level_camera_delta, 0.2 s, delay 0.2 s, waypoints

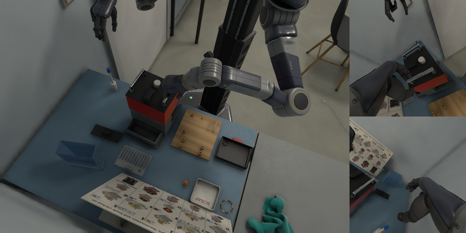R -241 648 727, -10 97 -24, -38 -26 -89, 70, tips 15 4 124, 24 89 125, 7 89 125, -10 40 66, -21 39 59. L 20 739 502, -3 100 1, 93 3 -36, 28, tips 15 -25 125, 23 -69 125, 6 -69 125, -10 -40 66, -22 -39 59. Base. Camera 1068, 3 88 48, 100 -4 0

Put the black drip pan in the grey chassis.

R500500500502500500501t500500500i500500500r500500500l500500500 L530510410501467504504t500502500i500498500m500498500r500500500l501500500 B500500500
